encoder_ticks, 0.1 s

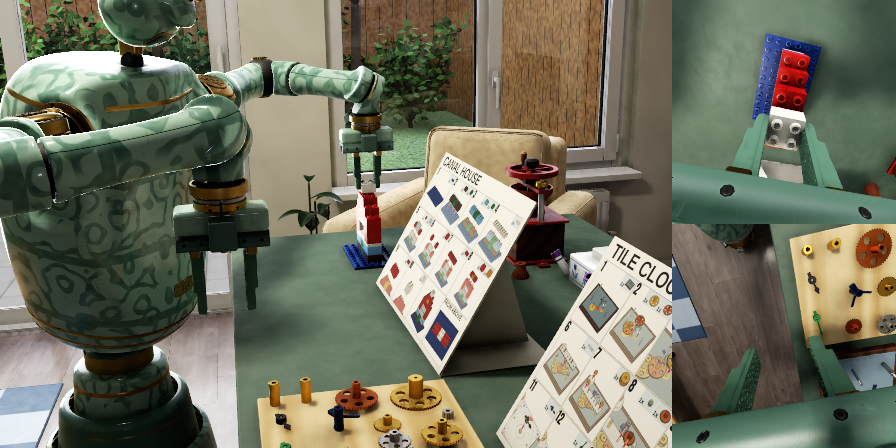R joints 108 70 -90 121 -123 117 72, 421 -319 210, -2 0 -100, 86 50 -1, 48. L joints 76 100 -67 121 126 -105 -7, 346 479 173, 0 0 -100, 88 48 0, 30. Torso joints 257. Base. Camera 869 -1111 560, -34 90 -27, 94 34 -4
3281,2845,1028,3428,649,3383,2866,48,2912,3191,1290,3419,3480,855,1964,30,257,0,0,2048

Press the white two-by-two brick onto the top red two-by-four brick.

3281,2845,1028,3428,649,3383,2866,48,2910,3191,1288,3420,3476,860,1963,21,257,0,0,2048
